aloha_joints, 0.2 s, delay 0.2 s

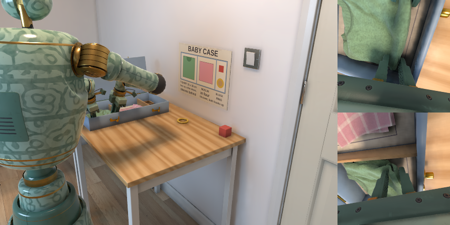R joints 65 38 -75 94 -130 82 72, 498 -134 46, 4 31 -95, -69 -68 -25, 24. L joints 70 3 -95 96 80 -112 84, 413 -54 43, 31 4 -95, -70 -67 -26, 21. Torso joints 299. Base. Camera -835 -658 592, 92 15 -36, 16 -99 0
[1.229, 0.045, -1.653, 1.683, 1.390, -1.955, 1.473, 0.20, 1.142, 0.671, -1.308, 1.647, -2.273, 1.433, 1.256, 0.22, 0.299, 0.000, 0.000, 0.000]

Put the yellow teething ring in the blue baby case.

[1.254, 0.046, -1.635, 1.707, 1.442, -1.983, 1.494, 0.22, 1.171, 0.683, -1.309, 1.675, -2.269, 1.472, 1.261, 0.22, 0.299, 0.000, 0.000, 0.000]
